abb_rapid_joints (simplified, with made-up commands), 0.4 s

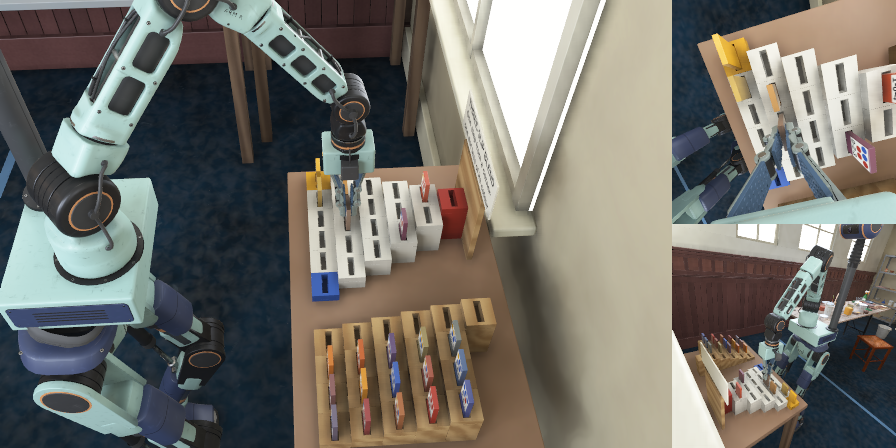R joints -39 38 -20 108 19 37 -83, 471 178 93, 1 -1 -100, 100 0 1, 8. Torso joints 389. Base. Camera 383 -730 1153, 4 63 -78, 100 -7 0
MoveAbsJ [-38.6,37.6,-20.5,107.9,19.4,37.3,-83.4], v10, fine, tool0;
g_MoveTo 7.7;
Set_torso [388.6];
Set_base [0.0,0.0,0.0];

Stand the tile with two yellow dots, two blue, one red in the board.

MoveAbsJ [-37.8,39.3,-19.4,108.1,20.1,35.3,-83.9], v40, fine, tool0;
g_MoveTo 0.0;
Set_base [0.0,0.1,0.0];
